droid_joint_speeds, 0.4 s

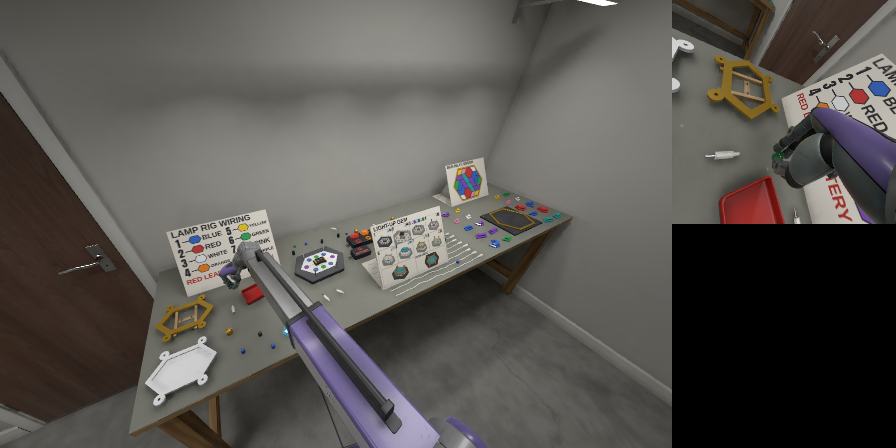R joints -27 85 273 28 -59 -51, 750 446 944, 0 0 -100, 37 93 0, 6, tips 15 38 122, 24 58 122, 6 59 123, -8 29 65, -17 31 57. Torso joints 706. Base. Camera 43 154 1703, 80 -17 -57, -21 -98 0

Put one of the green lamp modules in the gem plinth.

[0.00, 0.00, -0.001, 0.01, 0.00, -0.01, 1.00, 0.000, 0.000, 0.000, 0.000, 0.000, 0.000, 0.000, 0.000, 0.000, -0.002, 0.000, -0.003, 0.000, 0.000, 0.000, 0.000, 0.010, -0.018, -0.005]
